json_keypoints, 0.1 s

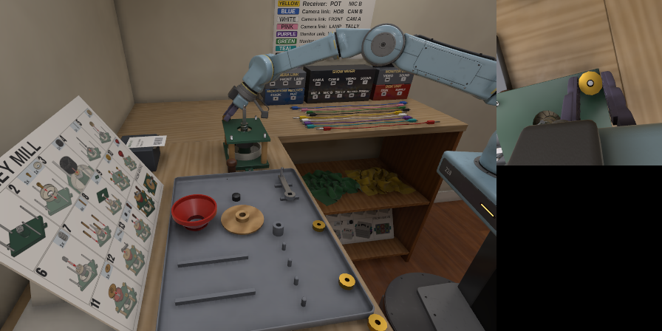R 858 -166 119, 61 11 -78, 18 -98 0, 26. Camera 711 713 451, 8 -86 -50, -100 -9 0
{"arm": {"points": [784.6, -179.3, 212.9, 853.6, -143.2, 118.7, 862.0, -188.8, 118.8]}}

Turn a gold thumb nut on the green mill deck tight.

{"arm": {"points": [786.4, -159.2, 211.9, 862.8, -137.1, 117.7, 858.3, -193.5, 117.8]}}
